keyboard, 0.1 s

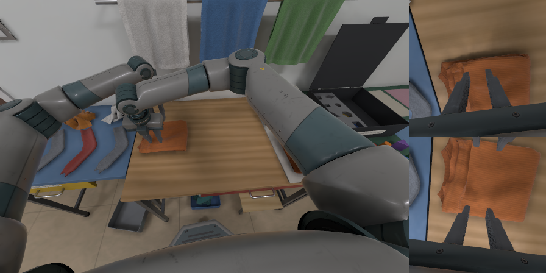R -219 518 384, -2 98 18, 100 1 7, 34. L -229 519 524, 0 100 7, 100 0 7, 33. Base. Camera 606, 0 79 61, 100 0 0

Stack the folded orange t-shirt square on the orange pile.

R> d16 w1 L> d16 w1 z3
